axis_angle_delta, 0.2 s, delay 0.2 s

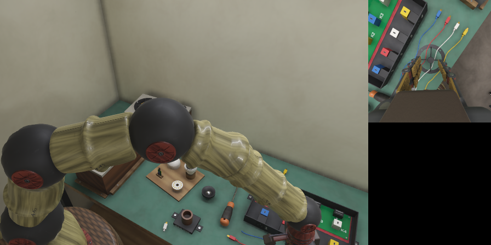R 453 -537 101, 13 -18 -98, -76 -65 1, 50. Base. Camera -30 -477 954, 61 45 -65, 59 -81 0

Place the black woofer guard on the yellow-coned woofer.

position: 0.1 -0.4 -2.0; rotation: -0.10 -0.16 -0.98 4.5
base: 0.0 0.0 0.0
